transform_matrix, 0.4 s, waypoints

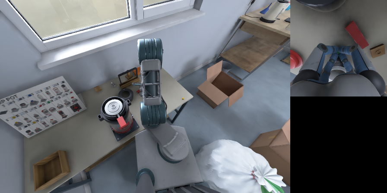R 515 76 18, 0 0 -100, 53 -85 0, 8, tips 0 -14 157, 12 0 157, 0 13 157, -15 0 157. Base. Camera 9 153 786, 53 -8 -84, -14 -99 0
matrix: 0.848 0.529 0.000 0.515 0.529 -0.848 0.000 0.076 0.000 0.000 -1.000 0.018; gripper: 0.008; thumb: 0.000 -0.014 0.157; index: 0.012 0.000 0.157; middle: 0.000 0.013 0.157; ring: -0.015 0.000 0.157
base: 0.000 0.000 0.000

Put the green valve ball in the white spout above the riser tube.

matrix: 0.848 0.530 0.000 0.492 0.530 -0.848 0.000 0.105 0.000 0.000 -1.000 0.173; gripper: 0.000; thumb: 0.000 -0.008 0.155; index: 0.004 0.000 0.152; middle: 0.000 0.004 0.152; ring: -0.007 0.000 0.153
base: 0.000 0.000 0.001
